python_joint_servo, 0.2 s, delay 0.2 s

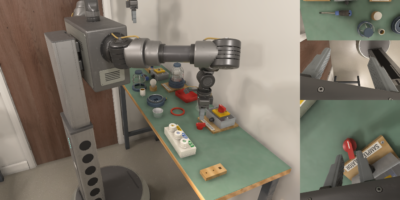R joints 99 51 -125 117 -63 -7 10, 429 -362 928, 0 0 -100, 61 79 0, 24. L joints 155 37 -129 116 -76 46 -46, 418 310 1298, 0 0 -100, -38 -92 0, 72. Torso joints 812. Base. Camera -289 -1056 1585, 44 74 -50, 85 -52 -2
right.servo_j([1.734, 0.897, -2.174, 2.046, -1.101, -0.120, 0.178])
right.gripper.move(0.024)
left.servo_j([2.708, 0.654, -2.245, 2.020, -1.330, 0.804, -0.800])
left.gripper.move(0.072)
torso.move(0.812)
base.move(0.000, 0.000, 0.000)

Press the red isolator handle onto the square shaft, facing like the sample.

right.servo_j([1.592, 0.887, -2.127, 1.972, -1.064, -0.191, 0.122])
left.servo_j([2.710, 0.655, -2.244, 2.022, -1.330, 0.804, -0.799])
